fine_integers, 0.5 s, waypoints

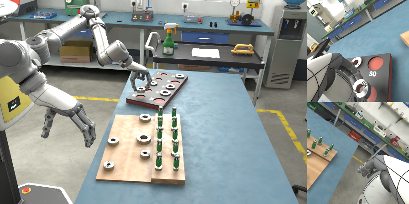R 495 -354 262, 0 0 -100, 100 0 0, 104, tips 9 -10 133, 25 112 135, 7 113 135, -11 113 131. L 551 372 77, 3 2 -100, -89 -45 -4, 38, tips 14 -23 134, 26 -77 136, 7 -76 135, -11 -47 61. Base. Camera 795 -954 694, -12 88 -46, 99 15 3
49473,-35437,26154,-22193,-22198,20,10370,876,-998,13307,2489,11226,13492,652,11269,13534,-1138,11309,13134,55111,37196,7689,-26461,16279,-289,3759,1397,-2255,13408,2611,-7651,13554,716,-7616,13537,-1064,-4688,6059,0,0,0

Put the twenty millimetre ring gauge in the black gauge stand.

49459,-35437,26167,-22188,-22195,29,10370,877,-993,13308,2491,11221,13493,655,11266,13535,-1140,11305,13136,55114,37060,6601,-26536,16324,-286,2258,1394,-3332,13196,2559,-7079,13416,661,-7204,13394,-1063,-4696,6061,3,11,-4
